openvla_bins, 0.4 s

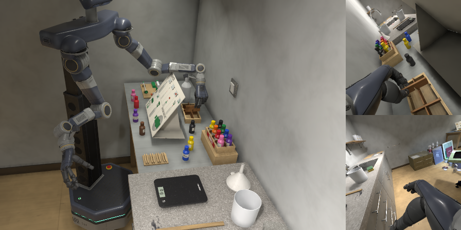R -384 264 1269, 69 71 16, -33 49 -81, 96, tips 15 -12 123, 21 106 124, 4 106 125, -13 107 122, -28 104 102. L 153 -59 1901, -15 84 52, -17 -54 82, 0, tips 15 -38 124, 24 -53 125, 7 -53 125, -10 -42 58, -21 -41 53. Base. Camera 1067, 6 -84 -54

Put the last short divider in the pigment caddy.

129 128 128 128 128 128 255 128 128 128 128 128 128 128 128 128 128 128 128 128 128 128 129 129 128 128 128 128 0 128 128 128 128 128 128 128 128 128 128 128 128 128 128 128 128 128 128
